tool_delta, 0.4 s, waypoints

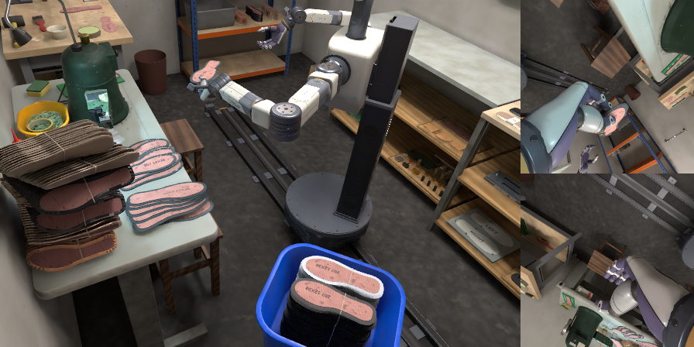R 45 801 2003, -96 6 -27, 3 99 12, 47, tips 15 16 124, 21 78 125, 4 77 125, -12 78 121, -28 80 109. L -190 773 1450, -34 -10 93, 13 -99 -6, 0, tips 16 -37 125, 22 -52 125, 4 -52 123, -13 -48 122, -28 -50 109. Base. Camera 1706, 4 65 76, 100 -6 0

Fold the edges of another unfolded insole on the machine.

R447489530507482497499t500500500i500500500m500500500l500499500 L433489598498482498500t501487495i498509497m500500500r501503499l500500500 B500500500
